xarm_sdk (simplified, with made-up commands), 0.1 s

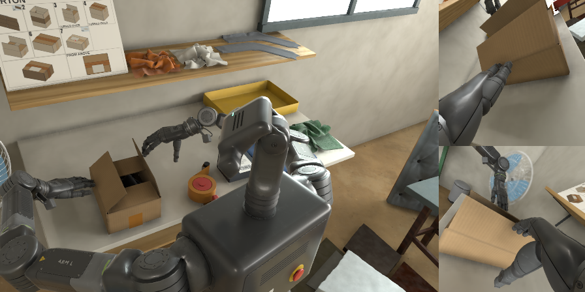R 561 -126 969, 15 31 -94, 40 85 35, 96, tips 15 -12 123, 21 105 124, 4 106 126, -13 107 121, -28 104 102. L 600 199 870, 4 -14 -99, -29 95 -15, 30, tips 56 -104 74, 27 -143 97, 4 -153 102, -18 -145 97, -40 -121 88. Base. Camera -310 439 1805, 57 -56 -60, -64 -76 10
right.set_servo_cartesian([560.8, -126.2, 968.7, 159.8, 0.1, 154.8])
right.set_gripper_position(850)
right.move_thumb(15.0, -12.0, 123.1)
right.move_index(21.3, 105.3, 123.6)
right.move_middle(4.2, 106.0, 125.5)
right.move_ring(-12.6, 106.6, 121.2)
right.move_little(-28.2, 104.5, 102.1)
left.set_servo_cartesian([599.8, 199.1, 870.2, -171.6, -0.1, -163.0])
left.set_gripper_position(262)
left.move_thumb(55.7, -103.7, 74.2)
left.move_index(26.6, -143.2, 96.6)
left.move_middle(4.2, -153.5, 102.0)
left.move_ring(-18.0, -144.7, 97.1)
left.move_little(-39.6, -120.7, 88.1)
base.move(0.0, 0.0, 0.0)

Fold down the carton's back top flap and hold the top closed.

right.set_servo_cartesian([560.6, -126.0, 968.8, 159.8, 0.1, 154.9])
right.move_thumb(15.3, -11.5, 123.2)
right.move_index(20.3, 100.3, 125.6)
right.move_middle(4.2, 106.3, 125.0)
right.move_little(-28.1, 104.8, 102.5)
left.set_servo_cartesian([599.0, 196.6, 860.0, -171.9, 0.1, -163.0])
left.set_gripper_position(261)
left.move_index(26.5, -142.9, 97.4)
left.move_middle(4.3, -153.4, 102.1)
left.move_little(-40.2, -122.9, 85.0)
